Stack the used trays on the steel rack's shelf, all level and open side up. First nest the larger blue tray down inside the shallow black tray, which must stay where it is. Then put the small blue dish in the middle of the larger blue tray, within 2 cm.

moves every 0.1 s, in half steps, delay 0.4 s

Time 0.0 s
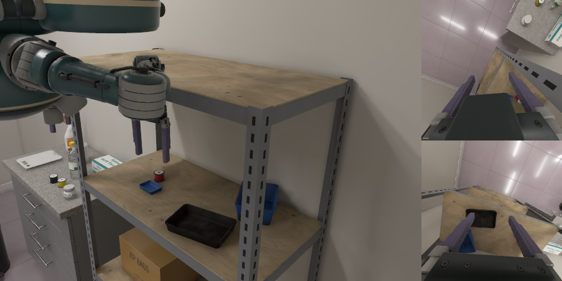C522 R465595456501600502413500548080e472538400 L366608544500600500521500598080e311546540

hold
R500502500 L500502500
R500510500e500510500 L500510500e500510500
R500520500e500520500 L500520500e500520500
R500530500e500532500 L500530500e500532500
R500538500e500538500 L500538500e500538500
R500548500e500544500 L500548500e500544500
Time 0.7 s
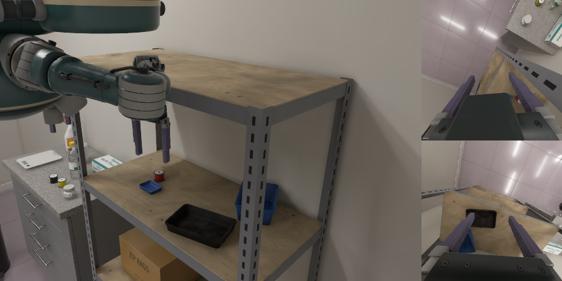C522 R465595456501600502413500548080e472538400 L366608544500600500521500598080e311546540

R500554500e500546500 L500554500e500548500
R500552500e500548500 L500552500e500548500
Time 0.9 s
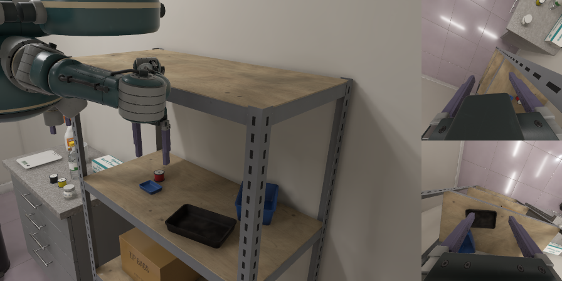C522 R465598456501600502413500548080e472541400 L366611544500600500521500598080e311549540

R500550500e500548500 L500550500e500548500
R500546500e500546500 L500544500e500546500
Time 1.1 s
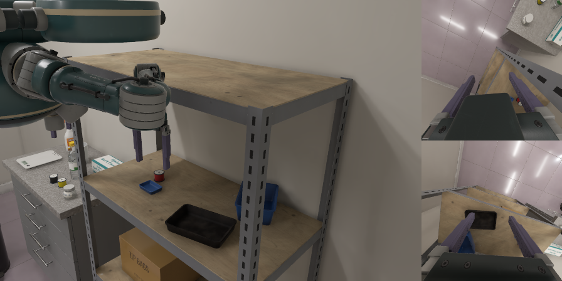C522 R465602456501600502413500548080e472544400 L366615544500600500521500598080e311552540

R500544500e500546500 L500544500e500546500
R500544500e500546500 L500544500e500546500
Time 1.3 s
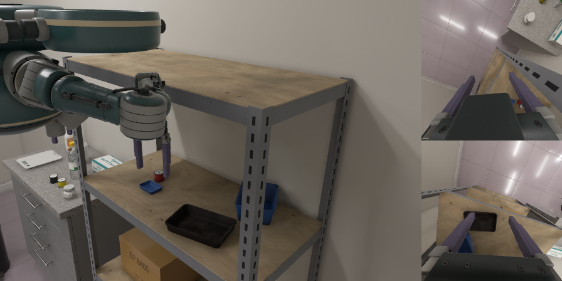C522 R465607456501600502413500548080e472549400 L366620544500600500521500598080e311557540

R500546500e500546500 L500546500e500546500
R500546500e500546500 L500546500e500546500
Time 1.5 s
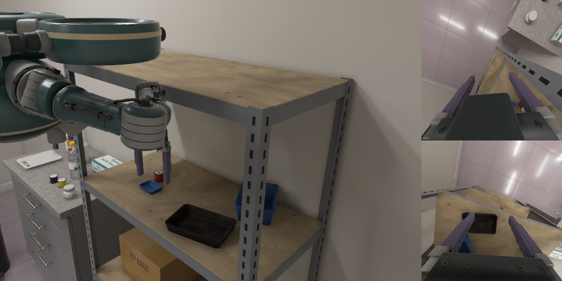C522 R465614456501600502413500548080e472556400 L366627544500600500521500598080e311564540

R500546500e500546500 L500548500e500546500
R500546500e500546500 L500546500e500546500
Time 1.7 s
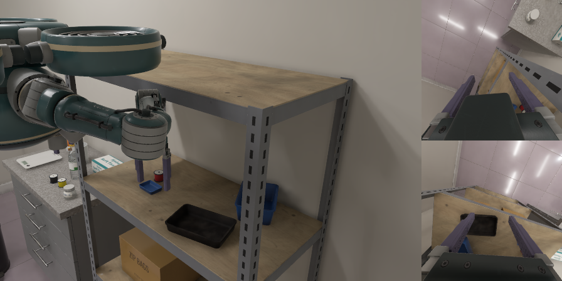C522 R465617456501600502413500548080e472558400 L366630544500600500521500598080e311566540

R500546500e500546500 L500546500e500546500
R500546500e500546500 L500546500e500546500
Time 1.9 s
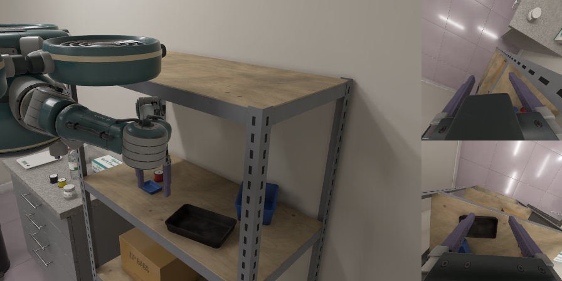C522 R465622456501600502413500548080e472563400 L366635544500600500521500598080e311571540

R500544500e500544500 L500544500e500544500
R500542500e500544500 L500542500e500542500
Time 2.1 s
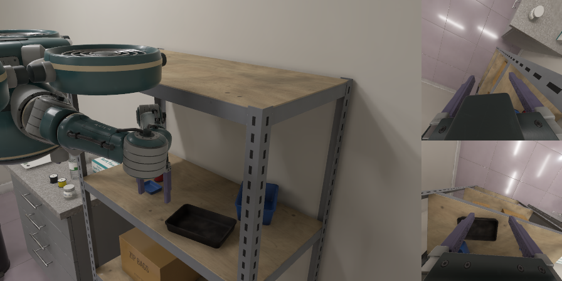C522 R465627456501600502413500548080e472568400 L366640544500600500521500598080e311576540

R500540500e500542500 L500540500e500542500
R500542500e500542500 L500542500e500542500
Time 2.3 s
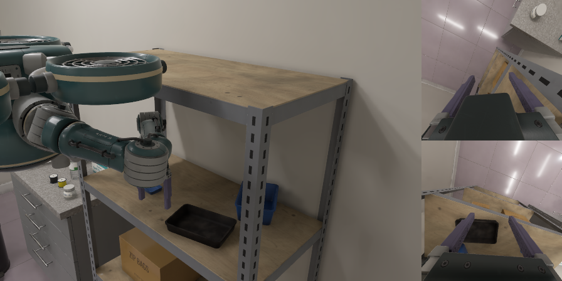C522 R465633456501600502413500548080e472575400 L366646544500600500521500598080e311583540

R500542500e500542500 L500542500e500542500
R500542500e500542500 L500542500e500542500
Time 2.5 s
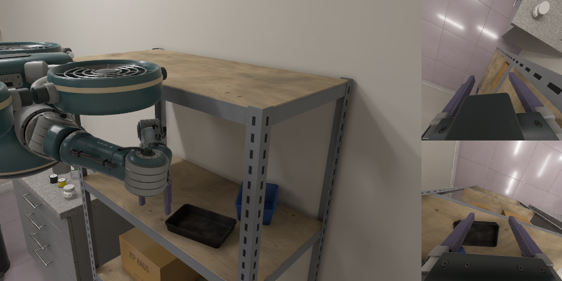C522 R465637456501600502413500548080e472578400 L366650544500600500521500598080e311586540

R500542500e500542500 L500542500e500542500
R500540500e500542500 L500540500e500542500
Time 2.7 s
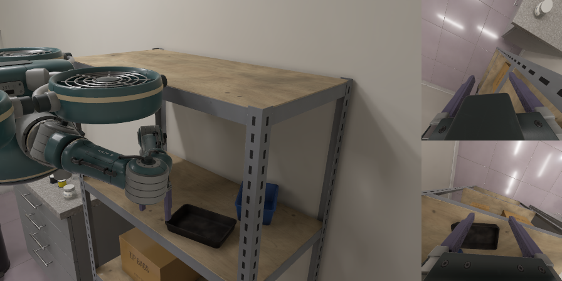C522 R465642456501600502413500548080e472584400 L366655544500600500521500598080e311592540

R500534500e500540500 L500534500e500540500
R500524500e500534500 L500524500e498532501
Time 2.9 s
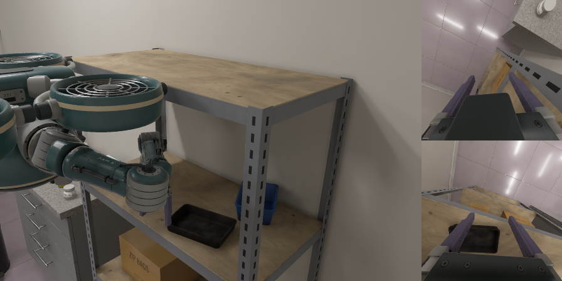C522 R465645456501600502413500548080e472587400 L366658544500600500521500598080e311594540

R500514500e500520500 L500514500e498520501
R500506500 L500506500e500508500
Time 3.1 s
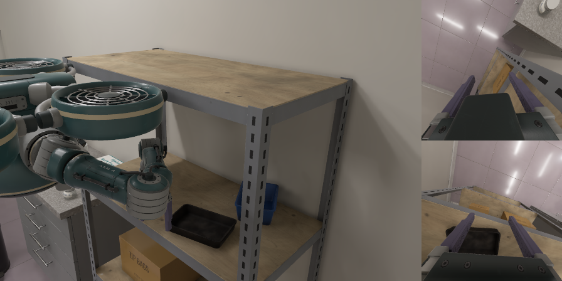C522 R465650456501600502413500548080e472591400 L366663544500600500521500598080e311599540

hold
hold
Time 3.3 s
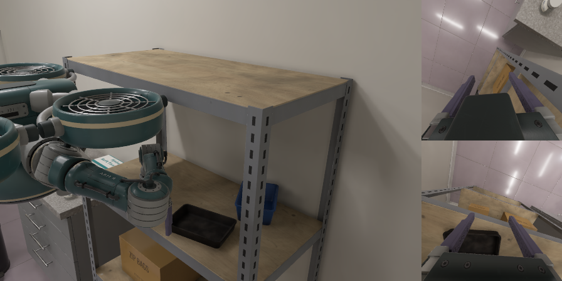C522 R465654456501600502413500548080e472595400 L366667544500600500521500598080e311603540

hold
R516498516504522507460
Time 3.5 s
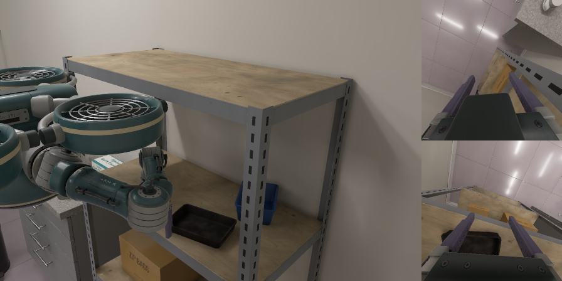C522 R465655456501600502413500548080e472598400 L366668544500600500521500598080e311606540

R533496536509548514500
R551492553511572520500
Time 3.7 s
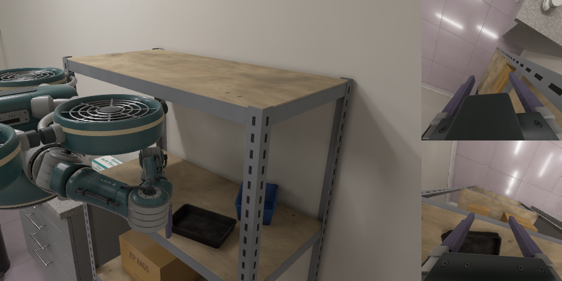C522 R465655456501600502413500548080e472598400 L366668544500600500521500598080e311606540

R562490562514584523500
R570486566516592524500
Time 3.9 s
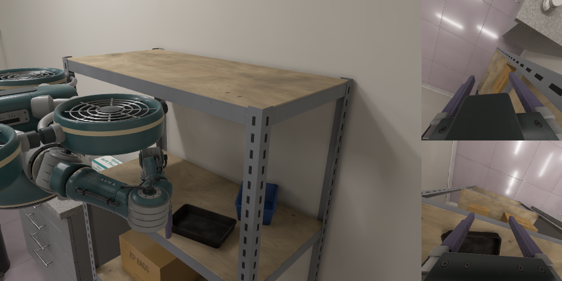C522 R465655457500600502413499549080e472598400 L366668544500600500521500598080e311606540

R574486566517596526500
R578486567517596526500
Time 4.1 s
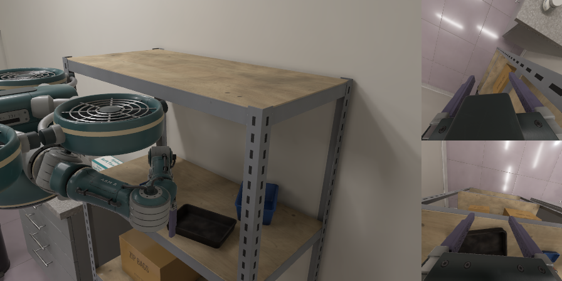C522 R471654463493600507431490572076e473599403 L366668544500600500521500598080e311606540

R580486565516596524500
R581484562516596524500
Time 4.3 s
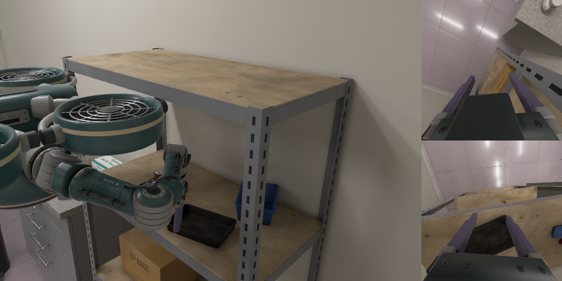C522 R478653469488598516459481589058e474600406 L366668544500600500521500598080e311606540

R583484561518594524500
R585484561518596524500
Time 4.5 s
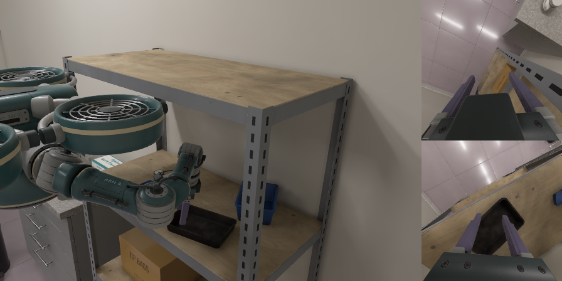C522 R484652475485596523485475596044e475600407 L366668544500600500521500598080e311606540

R586484556518596524500e507496534
R585484555516596524500
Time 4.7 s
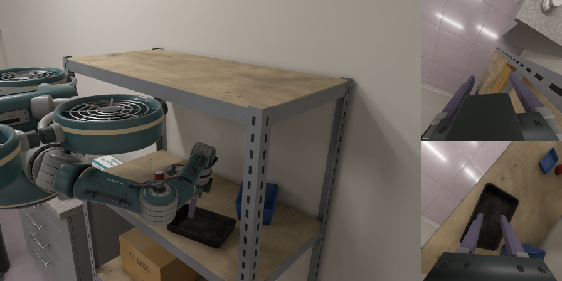C522 R492650481486593533520470593040e475601411 L366668544500600500521500598080e311606540

R586484552516596524500
R583488549518594524500
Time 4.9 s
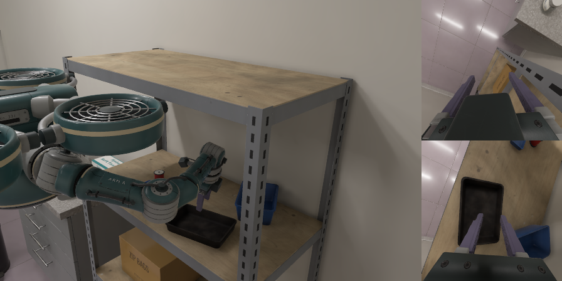C522 R501649488491590543553468579040e476602415 L366668544500600500521500598080e311606540

R576492541518586522500
R557502532514568517500
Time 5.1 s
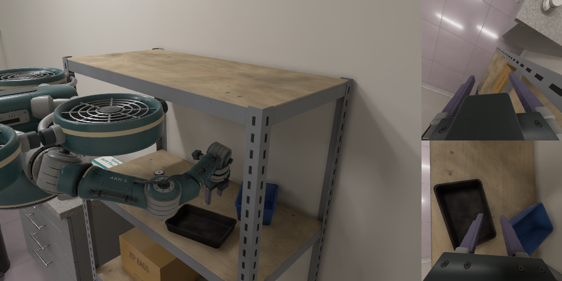C522 R509647493498587550579471555040e477602419 L366668544500600500521500598080e311606540

R537512524507550510500
R519512513504528505500
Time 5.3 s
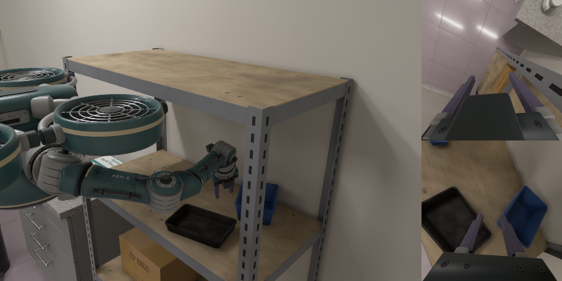C522 R520645500510584554597479515040e477602426 L366668544500600500521500598080e311606540

hold
hold
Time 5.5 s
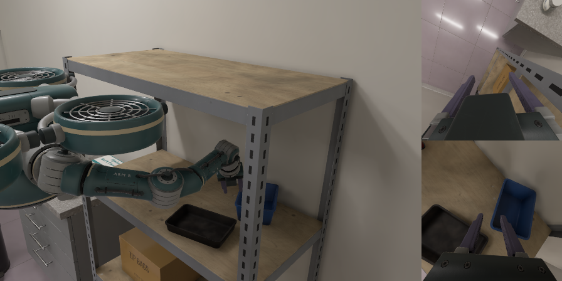C522 R525645503516582555599484494040e477602429 L366668544500600500521500598080e311606540

hold
hold
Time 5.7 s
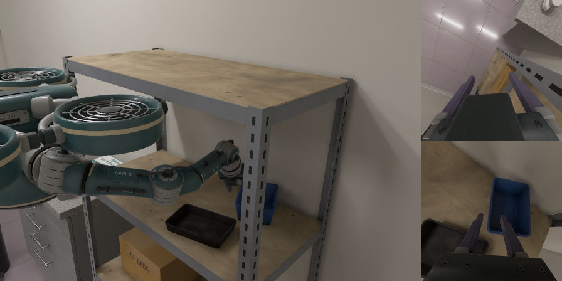C522 R528647505522582553597488479040e476602432 L366668544500600500521500598080e311606540

R503518510
R504536518
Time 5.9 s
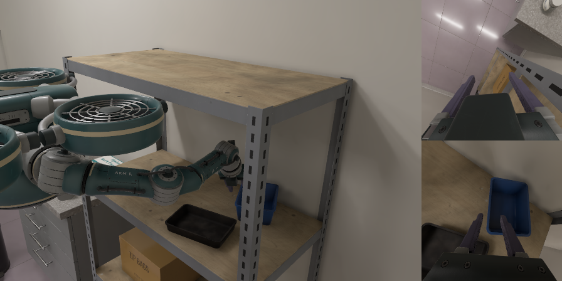C522 R528647505523581553597488477040e476602433 L366668544500600500521500598080e311606540

R504550524
R507554521500502500460
R506548517
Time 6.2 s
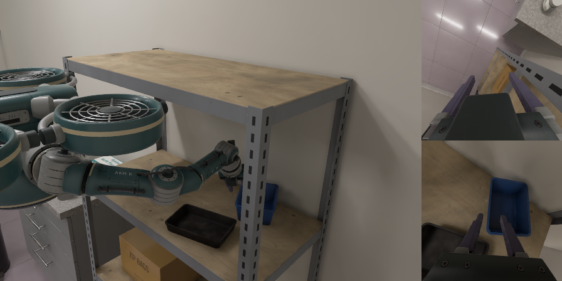C522 R528647505523581553597488477040e476602433 L366668544500600500521500598080e311606540

R506538511
R504520505
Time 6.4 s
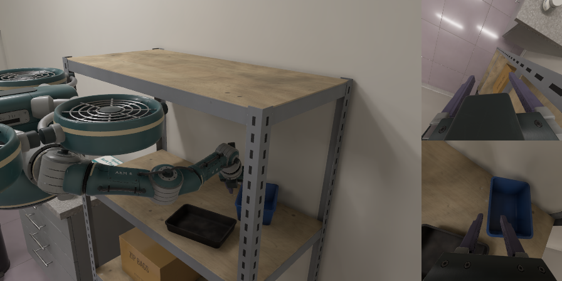C522 R529651507523581553597488477040e476603436 L366668544500600500521500598080e311606540

R501508502
hold
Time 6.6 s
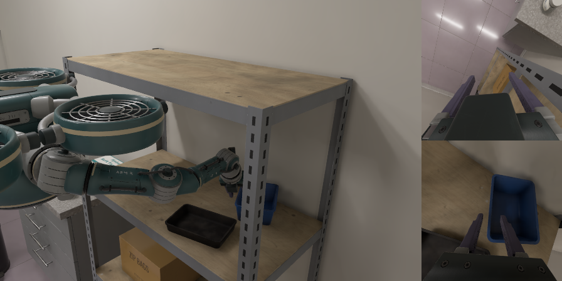C522 R530657509523582553596489476040e473606442 L366668544500600500521500598080e311606540

hold
hold
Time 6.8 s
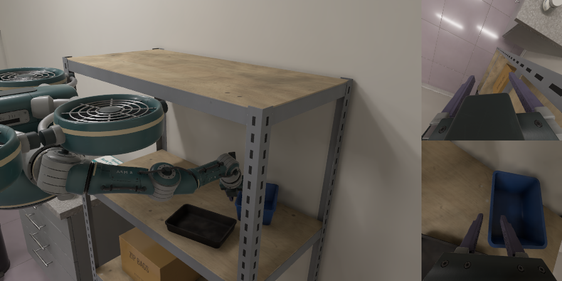C522 R530661510523582553596489476037e472606445 L366668544500600500521500598080e311606540

hold
hold
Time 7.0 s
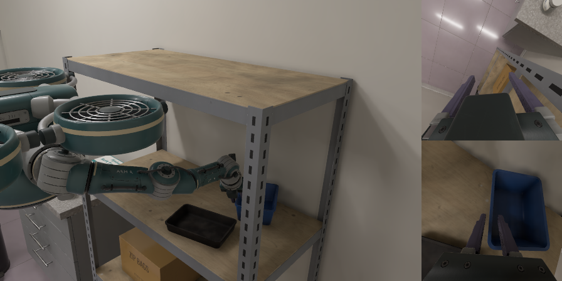C522 R530661510523581553596488476023e472606445 L366668544500600500521500598080e311606540

R497472499500490500500
R494448496500480500500
